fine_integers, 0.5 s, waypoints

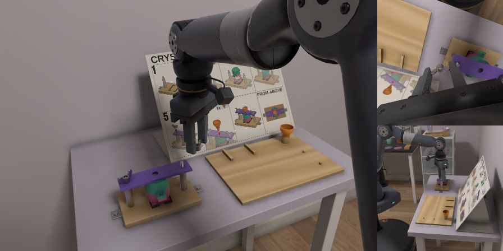R 466 310 123, 2 -1 -100, -94 34 -2, 38. Camera -54 190 450, 85 22 -47, 23 -97 -5
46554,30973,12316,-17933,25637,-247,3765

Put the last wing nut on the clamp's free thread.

43379,33680,11738,-21659,22601,-155,2607
